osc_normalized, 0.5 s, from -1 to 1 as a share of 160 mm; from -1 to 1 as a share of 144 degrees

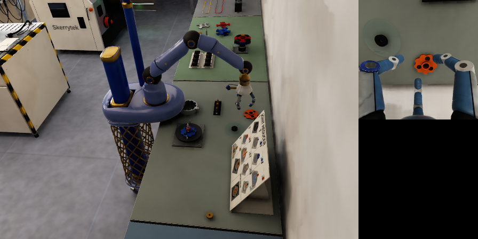R 590 -5 102, -1 0 -100, 52 85 -1, 68, tips 0 -42 144, 37 21 144, -37 21 144. Base. Camera 550 -1479 1249, -18 74 -65, 98 16 -9

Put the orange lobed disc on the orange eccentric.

[0.276, 0.162, -0.365, 0.001, -0.001, -0.054, 0.04, 0.000, 0.000, 0.000, 0.000, 0.000, 0.000, 0.000, 0.000, 0.000, 0.000, 0.000, 0.000]
